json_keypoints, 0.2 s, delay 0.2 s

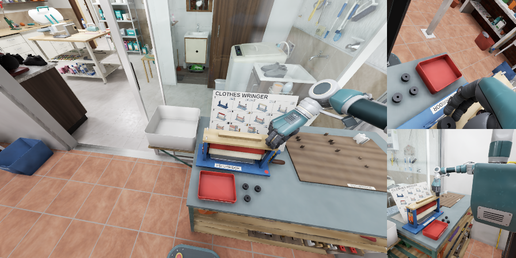R 511 -274 203, 0 -1 -100, -46 89 0, 30, tips 15 25 125, 23 70 125, 6 69 125, -10 41 62, -21 39 56. Base. Camera 134 6 633, 69 10 -72, 14 -99 0
{"arm": {"points": [511.2, -273.0, 322.7, 522.0, -295.9, 202.8, 499.3, -251.8, 202.6], "thumb": [14.9, 24.6, 124.6], "index": [23.3, 69.5, 125.3], "middle": [6.0, 68.8, 125.3], "ring": [-10.0, 41.4, 62.2], "little": [-21.2, 38.8, 56.1]}, "base": [0.0, 0.0, 0.000]}

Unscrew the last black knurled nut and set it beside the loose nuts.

{"arm": {"points": [510.3, -274.4, 323.8, 500.5, -297.0, 203.8, 519.9, -251.5, 203.8], "thumb": [15.2, 24.7, 124.6], "index": [23.3, 69.4, 125.3], "middle": [6.0, 68.0, 125.3], "ring": [-9.9, 41.1, 65.1], "little": [-21.3, 38.9, 58.8]}, "base": [-0.1, 0.0, 0.000]}
